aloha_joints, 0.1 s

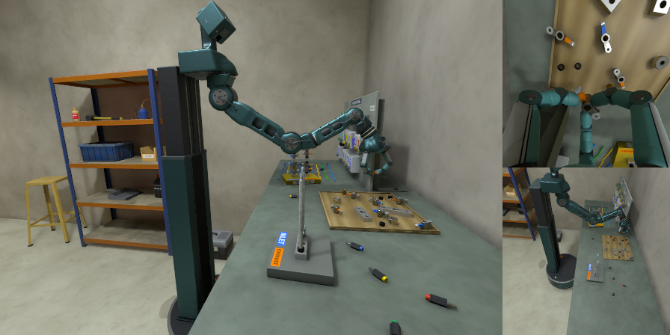R joints -4 50 70 -12 -79 -166, 684 14 103, 3 -2 -100, -98 22 -4, 19, tips 0 -18 136, 15 9 136, -15 9 136. Torso joints 653. Base. Camera 421 -1002 342, -22 95 -20, 98 22 -3
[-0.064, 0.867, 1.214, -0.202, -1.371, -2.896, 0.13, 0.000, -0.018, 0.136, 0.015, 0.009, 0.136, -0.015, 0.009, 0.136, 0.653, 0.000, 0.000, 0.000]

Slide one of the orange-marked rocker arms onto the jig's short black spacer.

[-0.053, 0.939, 1.267, -0.217, -1.467, -2.922, 0.03, 0.000, -0.017, 0.136, 0.013, 0.007, 0.135, -0.014, 0.008, 0.135, 0.653, 0.000, 0.000, 0.000]
